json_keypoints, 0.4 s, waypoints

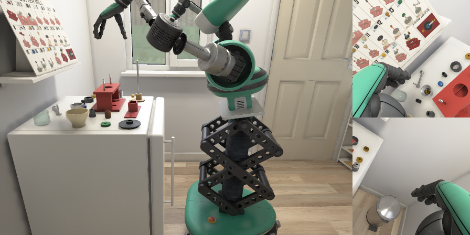R 410 -306 1178, 0 0 -100, 100 0 0, 96, tips 15 -12 123, 21 106 124, 4 106 125, -13 107 122, -28 104 102. L 576 120 1191, 0 0 -100, -100 0 0, 96, tips 15 12 123, 21 -106 124, 4 -106 125, -13 -107 122, -28 -104 102. Base. Camera 159 1159 1219, 11 -93 -35, -99 -13 2
{"right": {"points": [409.9, -306.1, 1298.1, 351.7, -305.7, 1178.2, 467.7, -305.7, 1178.0], "thumb": [15.0, -12.0, 123.1], "index": [21.1, 105.6, 124.2], "middle": [4.0, 106.3, 125.3], "ring": [-12.5, 106.7, 121.6], "little": [-28.1, 104.3, 102.2]}, "left": {"points": [576.4, 119.3, 1311.2, 518.0, 119.7, 1191.3, 634.0, 119.6, 1191.0], "thumb": [15.1, 12.0, 123.1], "index": [21.1, -105.7, 124.2], "middle": [4.0, -106.2, 125.3], "ring": [-12.5, -106.9, 121.5], "little": [-28.1, -104.4, 102.2]}, "base": [0.0, 0.0, 0.000]}

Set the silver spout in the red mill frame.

{"right": {"points": [408.2, -303.3, 1299.2, 350.1, -303.3, 1179.2, 466.1, -303.3, 1179.2]}, "left": {"points": [574.5, 122.4, 1311.7, 516.4, 122.3, 1191.8, 632.4, 122.3, 1191.7]}, "base": [13.0, -21.3, -0.036]}
